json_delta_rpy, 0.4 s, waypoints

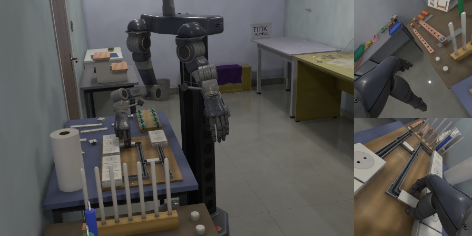R 324 -11 37, 1 0 -100, 48 88 0, 33, tips 15 22 124, 24 71 126, 6 70 125, -10 42 57, -22 41 51. L 268 538 215, 0 0 -100, -50 -87 0, 96, tips 15 12 123, 21 -106 124, 4 -106 125, -13 -107 122, -28 -104 102. Base. Camera 1233 1578 772, -58 -75 -33, -78 62 -6

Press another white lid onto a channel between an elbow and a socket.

{"right": {"position": {"x": -3.3, "y": -6.6, "z": 12.2}, "rotation": {"roll": 0.0, "pitch": -0.1, "yaw": 0.0}, "grip": 0.36, "thumb": {"thumb_x": 0.2, "thumb_y": 0.0, "thumb_z": 0.1}, "index": {"index_x": 0.0, "index_y": 1.5, "index_z": 0.0}, "middle": {"middle_x": 0.0, "middle_y": 0.5, "middle_z": 0.0}, "ring": {"ring_x": 0.1, "ring_y": -1.5, "ring_z": 7.5}, "little": {"little_x": 0.9, "little_y": -1.7, "little_z": 6.2}}, "left": {"position": {"x": 0.0, "y": 0.2, "z": 0.0}}, "base": {"forward": 0.1, "left": 0.0, "turn_left": 0.0}}
